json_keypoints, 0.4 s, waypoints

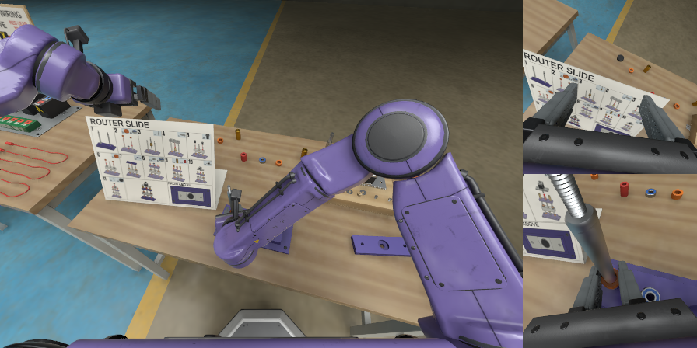R 439 85 86, 75 16 -64, 21 -98 1, 27. L 573 311 371, 71 5 -71, 7 -100 0, 94. Base. Head 0 50. Camera 127 0 636, 64 0 -77, 0 -100 0
{"right": {"points": [348.9, 66.1, 162.9, 434.1, 108.1, 85.8, 444.0, 61.9, 86.1]}, "left": {"points": [488.5, 305.0, 455.8, 577.3, 254.0, 371.2, 569.4, 367.7, 371.1]}, "base": [0.0, 0.0, 0.000], "head": [-0.001, 0.872]}

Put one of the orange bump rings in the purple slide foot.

{"right": {"points": [347.9, 65.1, 125.0, 433.6, 104.4, 47.9, 442.3, 64.0, 48.1]}, "left": {"points": [488.6, 304.7, 455.8, 577.4, 253.6, 371.1, 569.4, 367.3, 371.0]}}
